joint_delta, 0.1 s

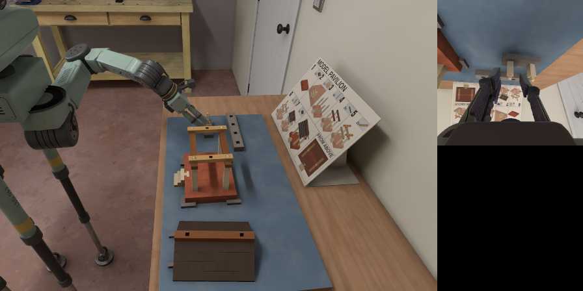R joints -94 97 71 139 105 75 -60, 655 147 100, 63 11 -77, -18 98 -1, 38. Torso joints 601. Base. Camera 614 -676 670, 11 76 -65, 99 -11 3

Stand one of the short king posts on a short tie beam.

R522492541482540490497500 B500500500
